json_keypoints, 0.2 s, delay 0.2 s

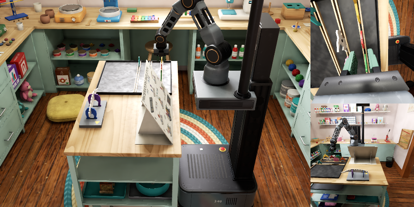R 370 -312 917, 0 -30 -96, -100 0 0, 30. Base. Camera 362 1639 1879, 2 -83 -56, -100 -2 -1
{"arm": {"points": [369.7, -276.9, 1031.1, 394.7, -312.5, 916.5, 345.0, -312.5, 916.5]}, "base": [0.0, 0.0, 0.000]}

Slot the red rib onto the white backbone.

{"arm": {"points": [366.6, -273.3, 1026.2, 391.7, -309.5, 911.8, 342.0, -309.1, 911.6]}, "base": [-0.1, 0.0, 0.000]}
